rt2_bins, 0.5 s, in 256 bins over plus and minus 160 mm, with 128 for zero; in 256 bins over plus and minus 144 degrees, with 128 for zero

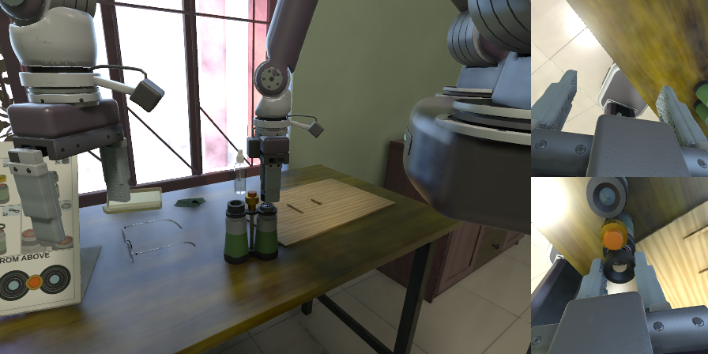R 393 -38 148, -1 0 -100, 65 -76 0, 34. L 466 291 225, -1 -1 -100, 25 -97 0, 94. Base. Camera 133 481 382, 44 -84 -33, -88 -47 3

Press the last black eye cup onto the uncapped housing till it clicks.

0 130 130 113 128 128 128 188 128 128 128 128 128 128 0 128 128 128
